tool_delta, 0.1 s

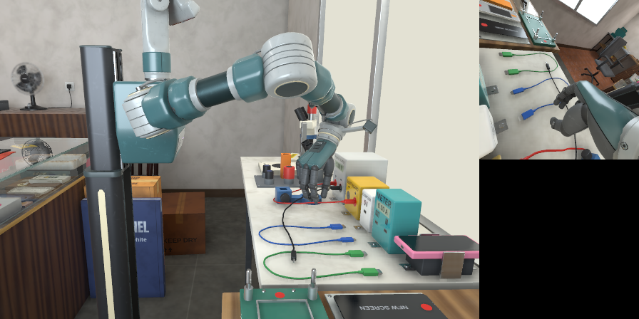R 202 279 823, 5 100 -3, -76 2 -64, 26, tips 15 27 124, 23 67 126, 6 67 125, -10 40 66, -22 39 59. Base. Camera 358, 0 22 97, 100 -1 0

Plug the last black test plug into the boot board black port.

R522548505498499529500i500501500m500500500r500500500l500500500 B500500500
